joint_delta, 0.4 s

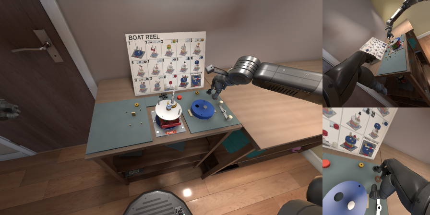R joints 126 71 -120 109 63 -65 71, 531 -388 65, 1 5 -100, 91 -42 -1, 26, tips 16 18 107, 16 75 108, 6 43 74, -10 40 66, -21 39 59. L joints 88 100 -71 108 154 -62 -68, 388 344 186, 21 -45 -87, -37 78 -50, 96, tips 15 12 123, 21 -106 124, 4 -106 125, -13 -107 122, -28 -104 102. Torso joints 182. Base. Head -13 40. Camera 156 -19 460, 63 -17 -76, -22 -97 4

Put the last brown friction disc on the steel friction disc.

R435472482434433477659500t500500500m500500500r500500499l500500499 L498499496499500502496500 T502 E499500
